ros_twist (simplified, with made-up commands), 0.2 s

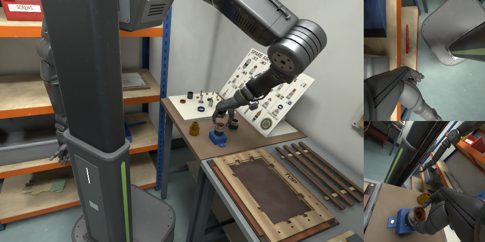R 232 -316 886, 0 1 -100, -29 96 1, 21, tips 13 16 105, 13 63 105, 5 36 60, -8 33 52, -18 33 47. L -111 273 625, -81 -5 -58, -56 -18 81, 81, tips 13 10 103, 18 -89 104, 3 -90 105, -11 -90 102, -24 -88 86. Base. Camera -521 -512 1375, 75 37 -55, 49 -87 9

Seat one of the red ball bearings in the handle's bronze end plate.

right_twist: {linear: {x: 0.004, y: 0.000, z: 0.002}, angular: {x: 0.00, y: 0.00, z: 0.00}}
right_gripper: {position: 0.022}
right_thumb: {thumb_x: 0.000, thumb_y: 0.000, thumb_z: 0.000}
right_index: {index_x: 0.000, index_y: 0.000, index_z: 0.000}
right_middle: {middle_x: 0.000, middle_y: 0.003, middle_z: 0.005}
right_ring: {ring_x: 0.000, ring_y: 0.000, ring_z: 0.000}
right_little: {little_x: 0.002, little_y: 0.000, little_z: 0.005}
left_twist: {linear: {x: 0.000, y: 0.000, z: 0.000}, angular: {x: 0.00, y: 0.00, z: 0.00}}
left_gripper: {position: 0.081}
left_thumb: {thumb_x: 0.000, thumb_y: 0.000, thumb_z: 0.000}
left_index: {index_x: 0.000, index_y: 0.000, index_z: 0.000}
left_middle: {middle_x: 0.000, middle_y: 0.000, middle_z: 0.000}
left_ring: {ring_x: 0.000, ring_y: 0.000, ring_z: 0.000}
left_little: {little_x: 0.000, little_y: 0.000, little_z: 0.000}
cmd_vel: {linear: {x: 0.000, y: 0.000}, angular: {z: 0.00}}
